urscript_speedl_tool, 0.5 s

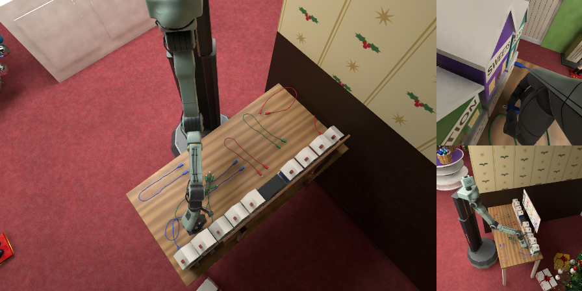R -146 1456 149, 37 92 -16, -76 20 -62, 0, tips 17 44 128, 24 69 131, 8 55 75, -13 52 66. Base. Camera 1485, -4 92 38, 100 4 0

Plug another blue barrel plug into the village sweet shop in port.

speedl(in_tool([-0.007, 0.007, 0.001, -0.07, 0.04, 0.02]), a=5)
rq_move(255)
set_thumb([0.000, 0.000, 0.000])
set_index([0.000, 0.000, 0.000])
set_middle([0.000, 0.000, 0.000])
set_ring([0.000, 0.000, 0.000])
set_base([0.000, 0.000, -0.002])
